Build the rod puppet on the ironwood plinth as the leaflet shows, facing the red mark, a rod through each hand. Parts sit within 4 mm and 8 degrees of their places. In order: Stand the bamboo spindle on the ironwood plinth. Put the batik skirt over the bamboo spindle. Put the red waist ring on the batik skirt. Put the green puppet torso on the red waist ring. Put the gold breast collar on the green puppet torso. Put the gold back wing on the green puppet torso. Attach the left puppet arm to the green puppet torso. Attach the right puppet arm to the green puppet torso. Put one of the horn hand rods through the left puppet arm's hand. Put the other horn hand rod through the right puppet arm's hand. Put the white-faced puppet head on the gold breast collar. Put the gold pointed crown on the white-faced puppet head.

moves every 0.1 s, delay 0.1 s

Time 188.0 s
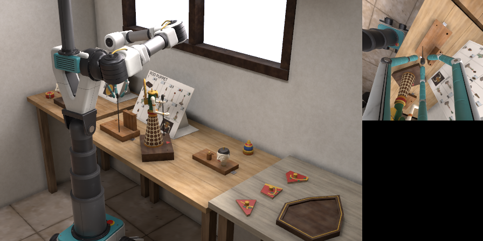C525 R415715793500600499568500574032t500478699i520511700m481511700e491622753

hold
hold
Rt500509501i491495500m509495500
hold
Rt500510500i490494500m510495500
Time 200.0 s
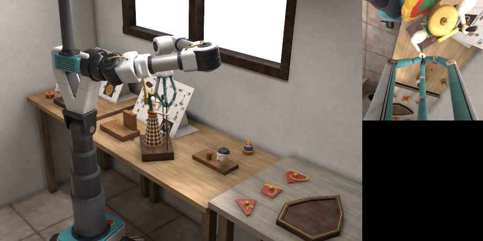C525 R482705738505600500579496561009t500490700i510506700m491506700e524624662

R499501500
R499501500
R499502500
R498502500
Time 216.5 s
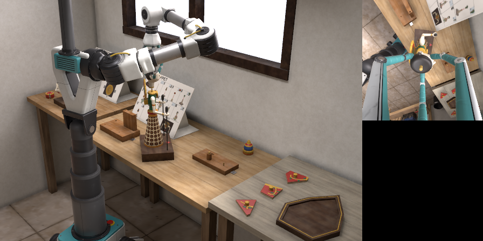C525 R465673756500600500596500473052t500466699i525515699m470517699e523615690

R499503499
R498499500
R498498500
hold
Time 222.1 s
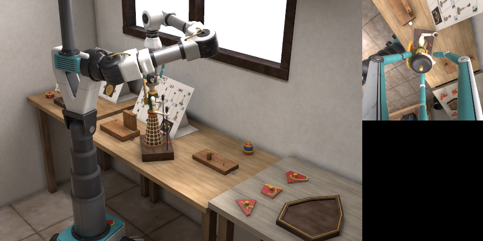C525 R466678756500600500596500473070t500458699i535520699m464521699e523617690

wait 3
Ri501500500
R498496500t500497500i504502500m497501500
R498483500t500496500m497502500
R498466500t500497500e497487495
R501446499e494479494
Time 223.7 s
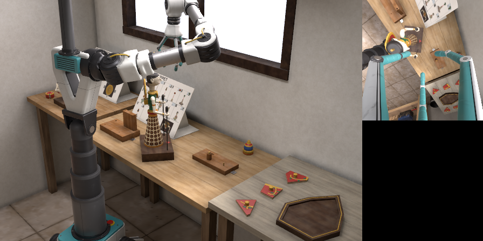C525 R493664754499600500597501474078t500455700i539522699m461523699e524618677

R565538495
R565538495500499499500e500518476
R566539495
R566539495
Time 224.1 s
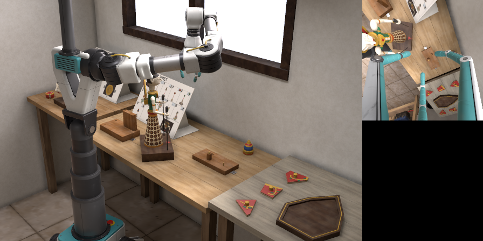C525 R516677753498600500597502475078t500455700i539522699m461523699e525626669

R566539495500499498500
R566539495
R566538495
R566538495501499499500
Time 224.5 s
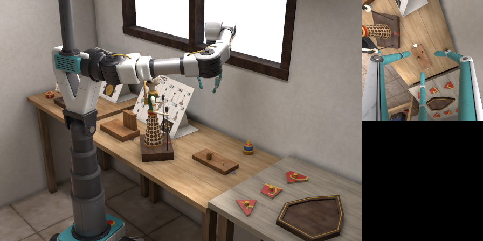C525 R538691752499600499597501476078t500455700i539522699m461523699e525631666

R566538495
R566539495
R565539495
R563541495500499498500e503510525
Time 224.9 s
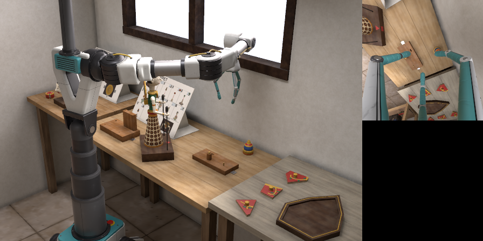C525 R561704751498600500597502477078t500455700i539522699m461523699e526635668

R559545495e503512529
R550553497
R539562498
R525568499
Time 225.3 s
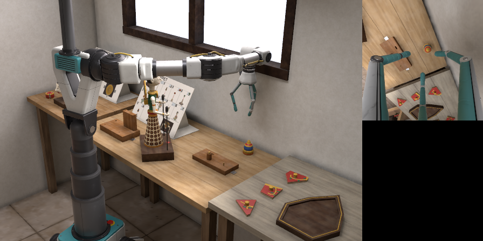C525 R581720750498600499597501477078t500455700i539522699m461523699e527638678

R513570499
R504564499
R499555500
R498541500
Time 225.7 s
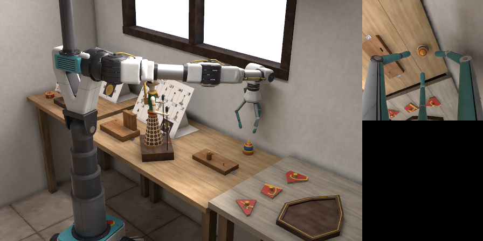C525 R586743750499600499597501478078t500455700i539522699m461523699e527648685

R497529500
R497516500
hold
hold
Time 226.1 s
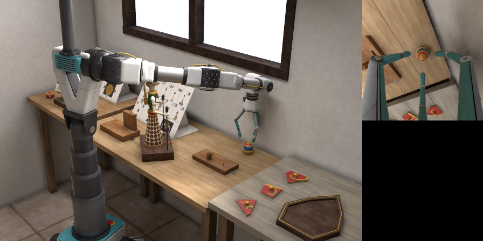C525 R586754750500600500597500477078t500455700i539522699m461523699e526654687

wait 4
R499497499
hold
hold
hold
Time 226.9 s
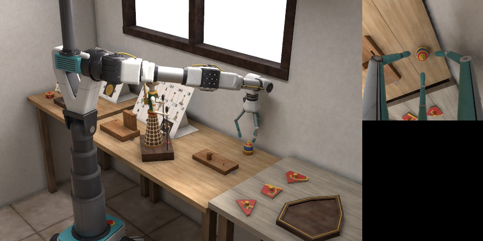C525 R586754750500600500597500477078t500455700i539522699m461523699e526654687

R497508500m500499500
R497519500t500505500i494497500m506496500
R497530499t500502500i499499500m502499500
R498535499t500504500i495497500m505497500
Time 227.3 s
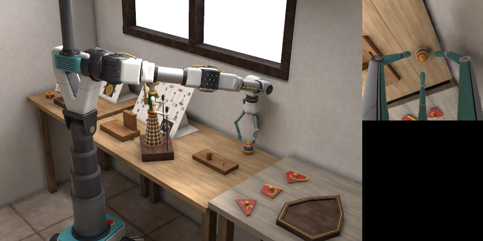C525 R586759750500600500597500478070t500458700i536521699m464520699e526657689

R498536499t500499500i502501500m498501500
R498535499
R498529500t500498500
R498522500m499501500
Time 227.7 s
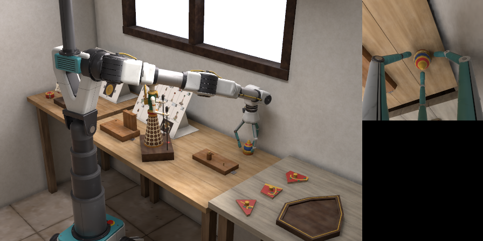C525 R586770749499600500597500477073t500457700i537521699m463521699e524662693

R498512499
hold
hold
hold
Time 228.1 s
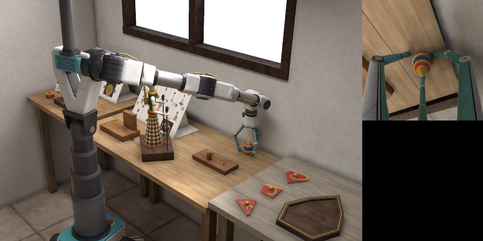C525 R586775750500600500597500477074t500457700i537522699m463522699e523667695

Rt500503500i498499500m502499500
Rt500505500i496498500m504497500
Rt500505500
Rt500505500i496498500m504498500
Rt500505500i496498500m505498500
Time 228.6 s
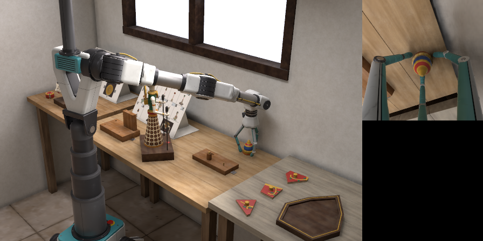C525 R586775750500600500597500477065t500462700i534520699m466519700e523666695

Rt500505500i496498500m505498500
Rt500505500i496498500m504497500
Rt500505500i496498500m504497500
Rt500505500i496498500m504497500
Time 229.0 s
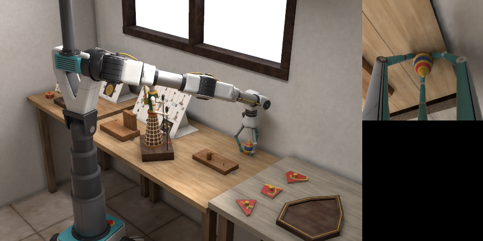C525 R586775750500600500597500477054t500468700i530518699m471517700e523666695

Rt500502500i498499500m502499500
Rt500506498i493495498m508496498
Rt500510497i488492497m513493496
Rt500512497i486491497m515491496
Rm514491496
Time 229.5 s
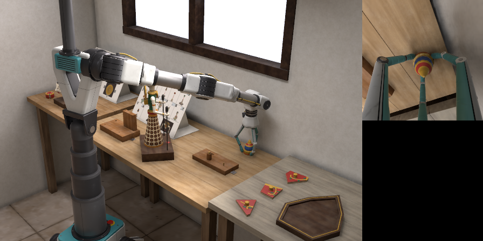C525 R586775750500600500597500477050t500470699i529517699m473516699e523666695

hold
Ri486492496
hold
hold
R497483500
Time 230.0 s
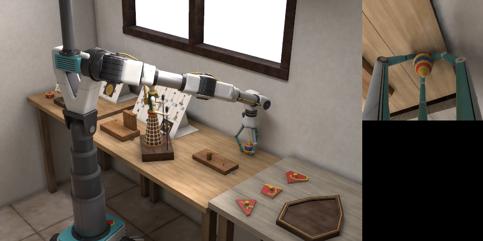C525 R586775750500600500597500477050t500470699i528517699m473516699e523667695

R496466500
R493445500
R487432499e509460472
R477428499
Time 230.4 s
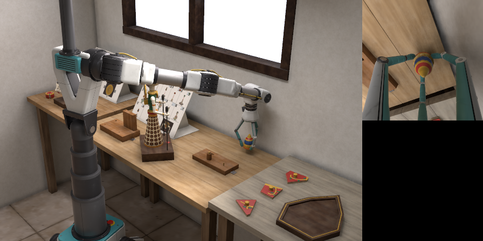C525 R585764750500600500597500478050t500470699i528517699m473516699e525661691

R466429499
R454435499
R446440500
R441444500
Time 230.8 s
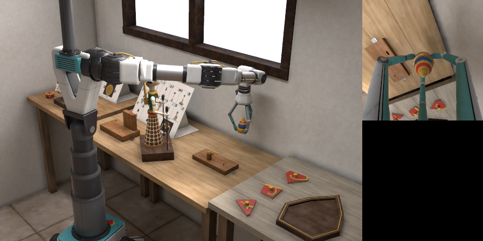C525 R574741750501600500597499478050t500470699i528517699m473516699e527647677

R439446501
R439446501
R439446501
R439446501
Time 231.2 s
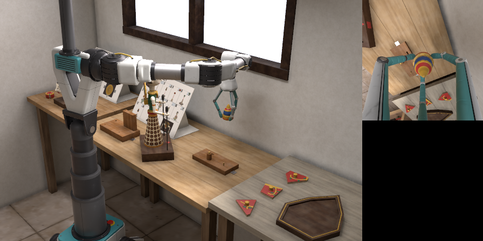C525 R555724750501600500597499477050t500470699i528517699m473516699e526641666

R439447500
R439447501e497487492
R439447501
R439447501
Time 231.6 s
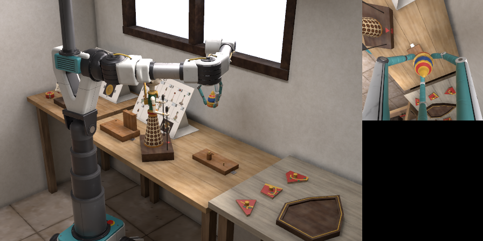C525 R535706749501600501597499477050t500470699i528517699m473516699e525637661

R439447500
R439447500
R439447501
R439447501
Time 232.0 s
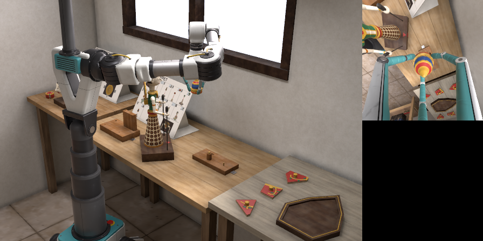C525 R515689749501600500597499477050t500470699i528517699m473516699e525632662

R439447501e500477518
R439447500
R439447500
R440448500
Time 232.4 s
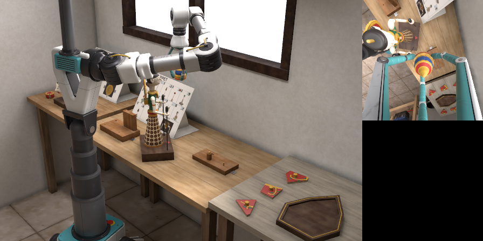C525 R495671749501600500597499477050t500470699i528517699m473516699e525625669

R442452500
R447466500
R455484500
R470502500e499495507
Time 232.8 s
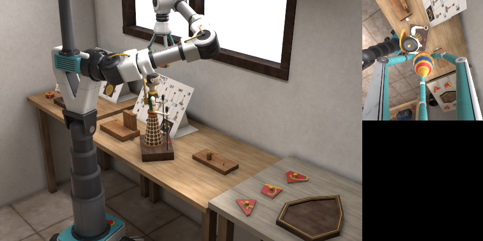C525 R477657749501600500597499477050t500470699i528517699m473516699e523615680

R484512499e501502498
R494512499500500501500
hold
hold
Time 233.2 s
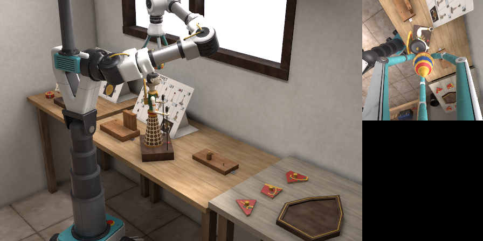C525 R472660749500600500597500478050t500470699i528517699m473516699e523613683

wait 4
R498499500
hold
hold
R489501508
R481504515
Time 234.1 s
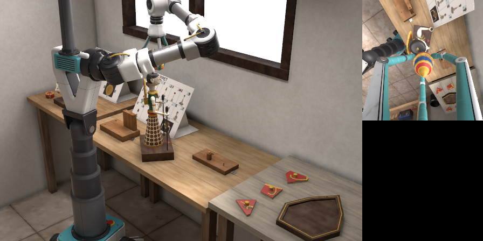C525 R472661749500600500597500478050t500470699i528517699m473516699e523614682

R478506518
R481508515
R488506508
hold
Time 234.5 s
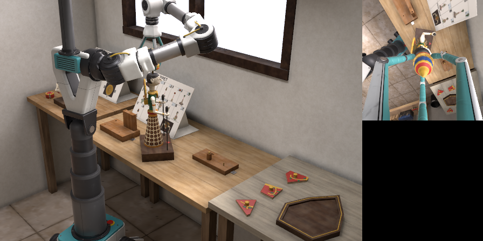C525 R465663755500600500597500478050t500470699i528517699m473516699e522612690

hold
hold
Rt500510498i486492496m514492496
hold
R498500500
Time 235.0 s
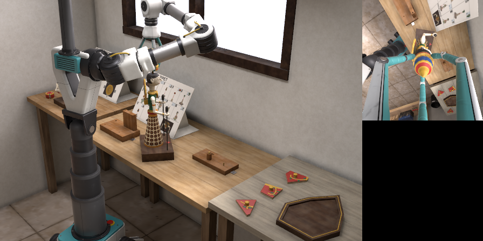C525 R465664755500600500597500478050t500470699i528517699m473516699e522612691

R498502500
R498504500
R498504500
R498504500
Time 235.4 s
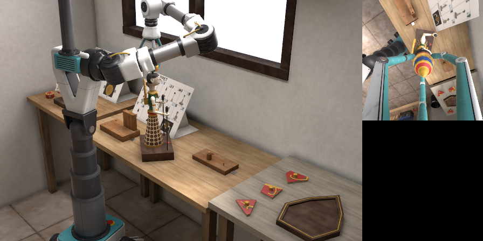C525 R465665755500600500597500478050t500470699i528517699m473516699e522613691

R498504499
R498505499
R498506499
R498506500
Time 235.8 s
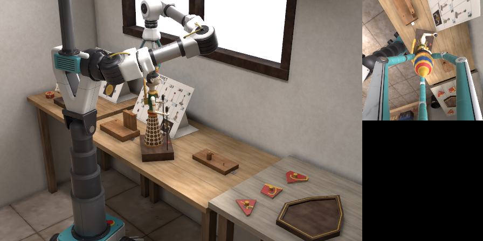C525 R465667755500600500597500478050t500470699i528517699m473516699e522613691

R498505500
R498504500
hold
hold
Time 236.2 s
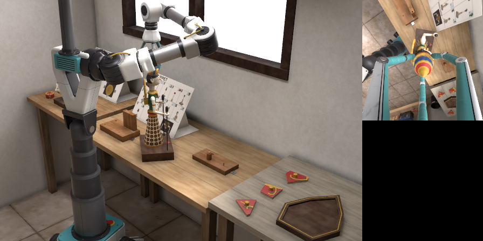C525 R465669755500600500597500478050t500470699i528517699m473516699e523614691

hold
Rt500507498i489494497m511494497
Rt500502499i496498499m504498499
Rt500499500i501500500m499500500
Rt500499500i501501500m499501500
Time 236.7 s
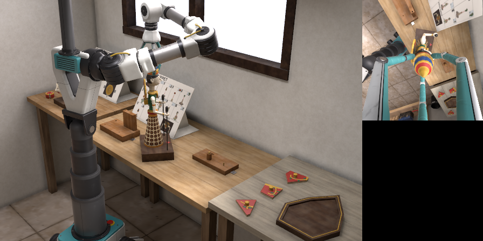C525 R465669755500600500597500478051t500469699i528517699m472516699e523615691

Rt500498500i501501500m499501500
Rt500498500i502501500m498501500
Rt500494500i505502500m495503500
Rt500494500i505502500
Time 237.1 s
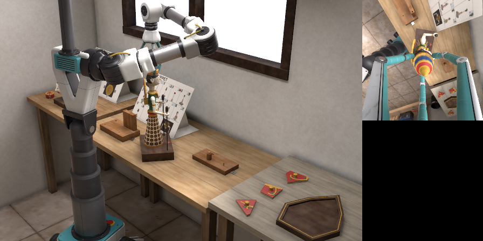C525 R465669755500600500597500478058t500466699i531519699m469518699e523615691

Ri503501500
hold
hold
Rm499500500
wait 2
R500498500500505500500t500493500i505503500m495503500
R502499501500508500500
